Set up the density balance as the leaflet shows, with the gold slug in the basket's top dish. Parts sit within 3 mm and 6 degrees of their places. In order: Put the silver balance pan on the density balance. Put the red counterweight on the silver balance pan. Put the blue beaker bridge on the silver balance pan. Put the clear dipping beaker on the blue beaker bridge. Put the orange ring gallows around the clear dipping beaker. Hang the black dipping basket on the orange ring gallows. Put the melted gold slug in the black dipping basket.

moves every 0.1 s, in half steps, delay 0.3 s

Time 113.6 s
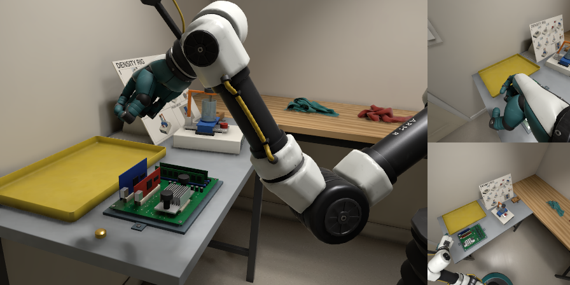C519 R459540386442577474469508595022t516521606i517572607m506544574r490541566l479539559e545562364

R487596501507532490500
R489604500505528491500
R492600501504524494500i500501500
R492592501504522494500
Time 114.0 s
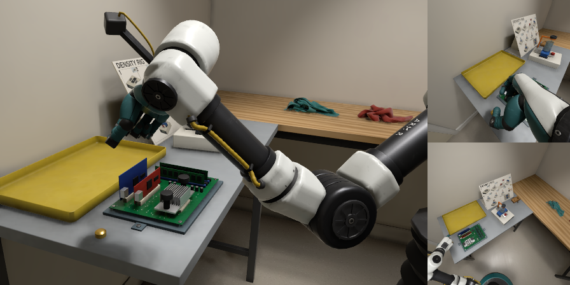C519 R455554387444583493494505600019t517522606i517570608m506544574r490540566l479539559e547564362

R494580501502518495500r500500499
R496564500503516497500
R497554499503512497500
R497540499501510497500
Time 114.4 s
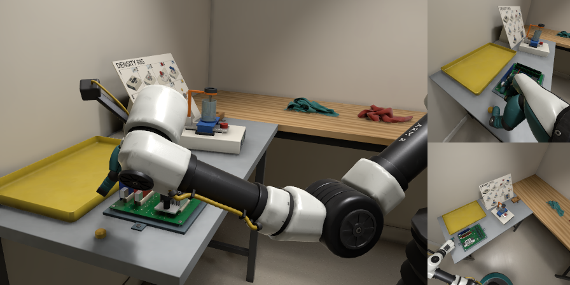C519 R453577388449586505513502599019t517523607i517571608m506544575r490540567l479539560e549566362

R498522501
R500506500500502500500
hold
R504494498
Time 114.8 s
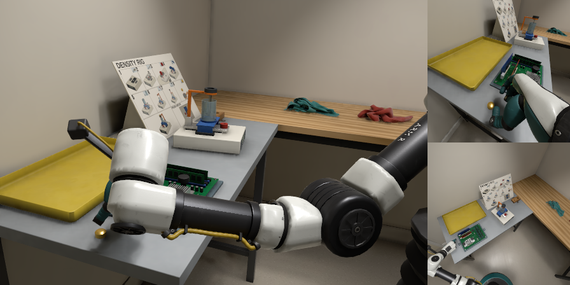C519 R452586389451587510520500598019t517523607i517571608m506544575r490540566l479539560e548566363

hold
hold
hold
hold
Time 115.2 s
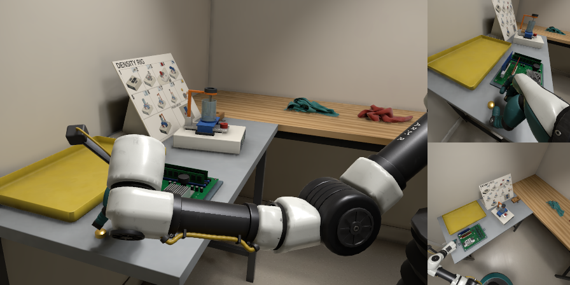C519 R452587389451587510520500598019t517523607i517571608m506544575r490540566l479539560e548566363

hold
R502496499
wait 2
R495514502
R486532504
R484542503
R483536501
R487530501
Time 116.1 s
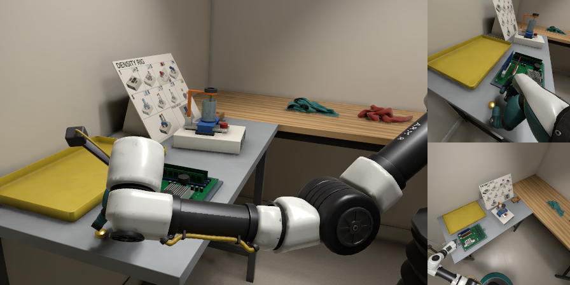C519 R451590390451587510520500598019t517523607i517571608m506544575r490540566l479539560e547565364

R492520501
R496508502
R500500500
hold
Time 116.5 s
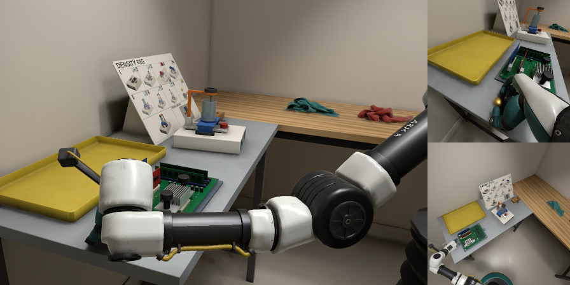C519 R447597390451587510520500598019t517523607i517571608m506544575r490540566l479539560e546564365

hold
Rt500505500i500495500
hold
Ri500495500
Ri500495500
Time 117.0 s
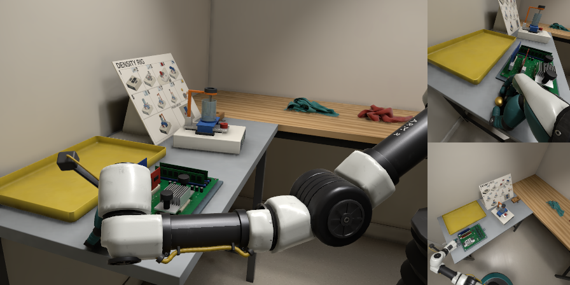C519 R447598390451587510520500598018t517524607i517570608m506544575r490540566l479539560e545564365

Ri501495500
Rt500497500i501495500
Ri501495500
Ri501495500
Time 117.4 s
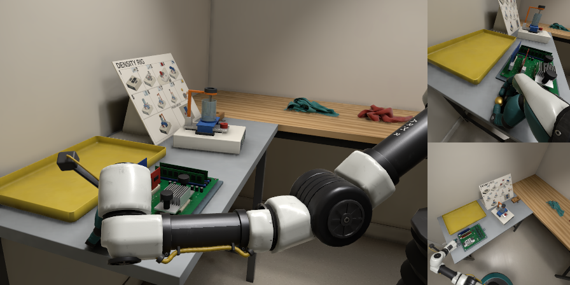C519 R447598390451587510520500598010t517528607i518564608m506544575r490540566l479539560e545564365

Ri500495500
Ri500494500
Rt500501499i500499499
Rt500504499i500498498m500500499l500500499
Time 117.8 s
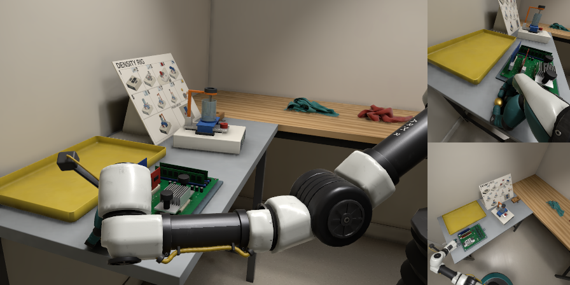C519 R447598390451587510520500598011t517525607i519558608m506544575r490540566l479539560e545564365

Rt500506498i501497497m500500497r500500497l501500497
hold
Ri501494497m500500497r500500497
Rt500500499i501495498m500500497r500500497l501500497
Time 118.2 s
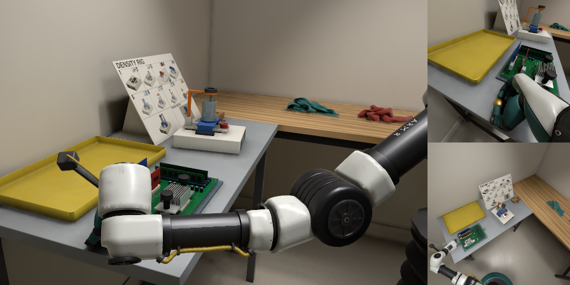C519 R447598390451587510520500598009t517527607i518559608m506544573r490540564l479539558e545564365

R502490499m500500497
R502478499m500500497r500500497l500500498
R501464497m500500497r500501498l500501499
R503456497
R504464498
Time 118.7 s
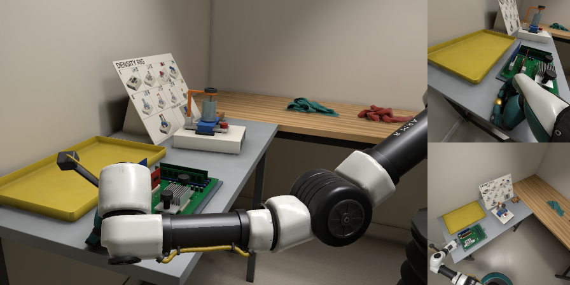C519 R447597390451587510520500598009t518527607i519558608m506544569r490540561l479539555e545563365

R502478499
hold
hold
hold
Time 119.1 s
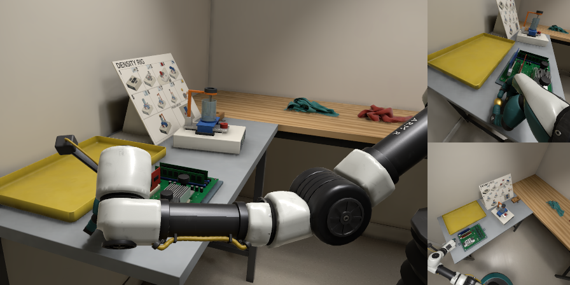C519 R447591390451587510520500598009t518526607i519558608m506544567r490541560l479540554e545562365

R505472506
R509444516500502500500
R512418527
R515404533500504500500
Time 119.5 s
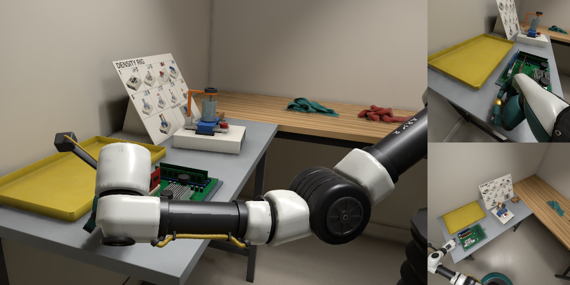C519 R447589391451587510520500598009t518526607i519558608m506544567r490541560l479540554e545562365

R516396537t499502498i500497498
R517394538500502500500
R521396547500504500500
R525402557500506500500
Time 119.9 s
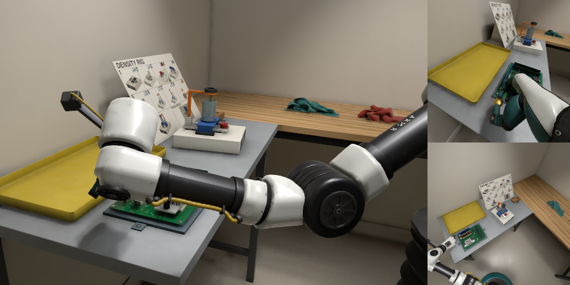C519 R450571397451587511522500598009t518527607i519558608m506544567r490541560l479540554e542560367

R530414572500506500500
R532430582500506500500
R537450593500506500500
R540464598500506500500
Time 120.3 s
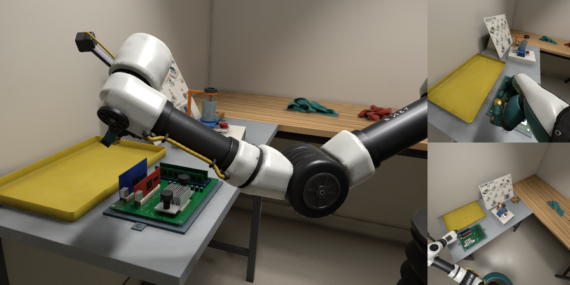C519 R454551410451587512525501597009t517527607i518558608m506544567r490541559l479540554e537555374

R542480604499508498500
R543490606499508498500
R543494606500508500500
R542494604500508500500
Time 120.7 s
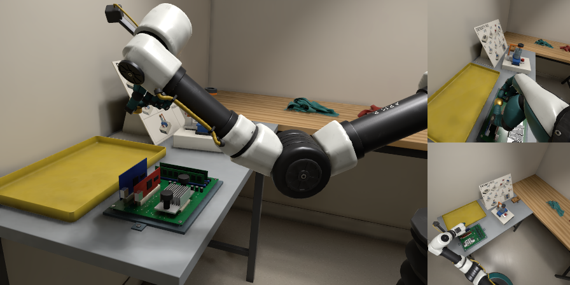C519 R461544430452587514530501596009t517527606i518558608m506544567r490541559l479540554e537555389

R543494606498508501500
R545496605498508501500
R545496605500508500500t500502499i501496498
R542496604500508500500
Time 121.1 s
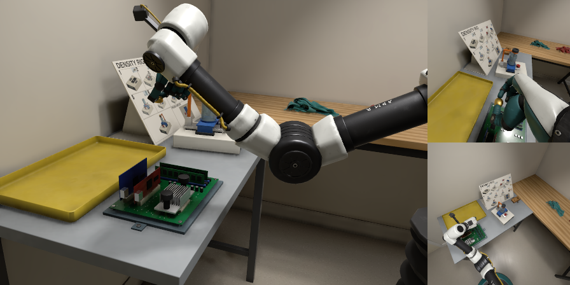C519 R470544453453587515535502594009t517527606i518558608m506544567r490541560l479540554e541556407

R542494604500508500500
R543494606500508500500i501495498r499501499l500500499
R542496604500508500500t500503498i501494497m500501499l500501499
R544496603500508500500m500501498r500501498l500501498
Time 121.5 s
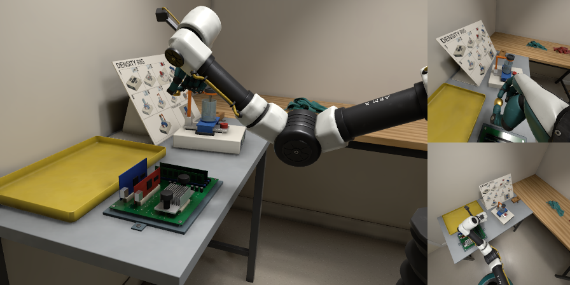C519 R479544478454587517540503591009t517527607i519558608m506544567r490541559l479540554e549554425

R544494603498508501500t500504498i501493496r500501498
R542494604498508501500m500500498r500501498l500501498
R541494602500508500500t500505497m500500498
R541494596500506500500r500501499
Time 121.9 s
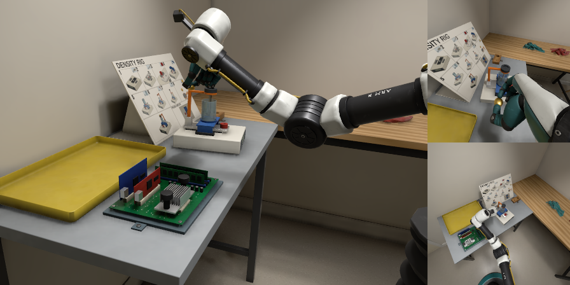C519 R486544497455587519545504589009t517527607i519559609m506545565r490542558l478541552e557548440

R535494583500506500500t499504497
R534496575500506500500
R526500558
R521502547503504501500
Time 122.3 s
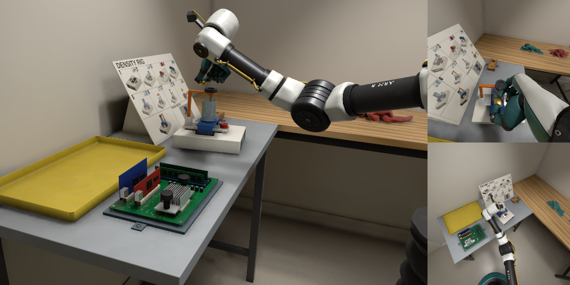C519 R494544520456588520549505587008t518529607i518560609m506545563r490543556l478542551e562541447

R516508530
R510512513
R505512502500502500500t499501498i501493496
R504508498t499499498i501495497m500500501
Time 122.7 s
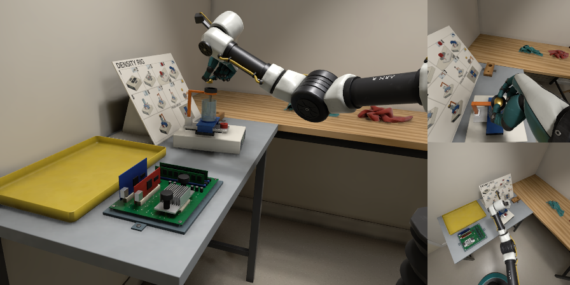C519 R497546529457588521551505586008t517529607i518560609m506545563r490543556l478542551e562537448

Rm500500502r500499501l501499501
R505500496i501495497m500500503r500499502l501499502
hold
hold
